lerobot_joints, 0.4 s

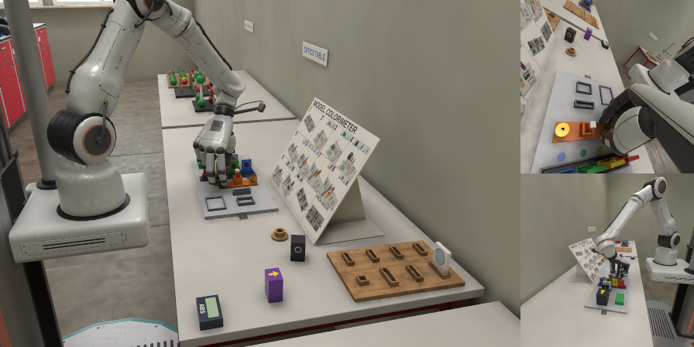R joints -40 29 107 -40 95 138, 409 212 39, 0 0 -100, -52 -86 -1, 12, tips 17 50 176, 33 82 177, 7 85 177, -14 61 80, -31 59 72. Torso joints 471. Base. Camera 245 -1022 592, 21 89 -40, 97 -23 -1
{"j1.pos": -40.1, "j2.pos": 29.3, "j3.pos": 106.8, "j4.pos": -39.8, "j5.pos": 94.7, "j6.pos": 138.3, "grip.pos": 9, "thumb_x.pos": 16.6, "thumb_y.pos": 50.0, "thumb_z.pos": 175.6, "index_x.pos": 33.3, "index_y.pos": 82.1, "index_z.pos": 177.3, "middle_x.pos": 7.3, "middle_y.pos": 85.4, "middle_z.pos": 176.9, "ring_x.pos": -14.3, "ring_y.pos": 61.1, "ring_z.pos": 79.8, "little_x.pos": -30.9, "little_y.pos": 59.0, "little_z.pos": 72.4, "t1.pos": 470.8, "forward.pos": 0.0, "left.pos": 0.0, "turn_left.pos": 0.0}

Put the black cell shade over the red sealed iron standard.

{"j1.pos": -40.4, "j2.pos": 29.2, "j3.pos": 107.0, "j4.pos": -40.3, "j5.pos": 94.6, "j6.pos": 138.4, "grip.pos": 2, "thumb_x.pos": 16.5, "thumb_y.pos": 50.1, "thumb_z.pos": 175.6, "index_x.pos": 33.3, "index_y.pos": 82.1, "index_z.pos": 177.4, "middle_x.pos": 7.2, "middle_y.pos": 85.3, "middle_z.pos": 177.9, "ring_x.pos": -14.7, "ring_y.pos": 60.8, "ring_z.pos": 79.9, "little_x.pos": -30.1, "little_y.pos": 58.5, "little_z.pos": 72.9, "t1.pos": 470.9, "forward.pos": 0.0, "left.pos": -0.1, "turn_left.pos": 0.0}
